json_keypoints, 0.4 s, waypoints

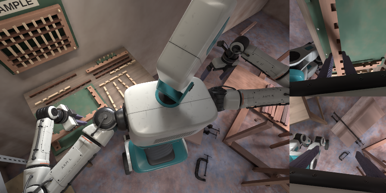R 225 -370 1039, 0 0 -100, 0 -100 0, 128. L 188 397 879, 16 -30 -94, 91 42 2, 30. Base. Camera -162 194 1729, 45 -19 -87, -24 -97 9
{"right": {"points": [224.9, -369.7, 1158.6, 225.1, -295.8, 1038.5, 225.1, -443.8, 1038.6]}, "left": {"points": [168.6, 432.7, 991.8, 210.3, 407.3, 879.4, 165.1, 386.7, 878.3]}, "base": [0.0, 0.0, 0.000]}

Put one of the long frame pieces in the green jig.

{"left": {"points": [140.9, 420.3, 978.9, 167.9, 387.7, 866.2, 149.3, 379.2, 866.0]}}
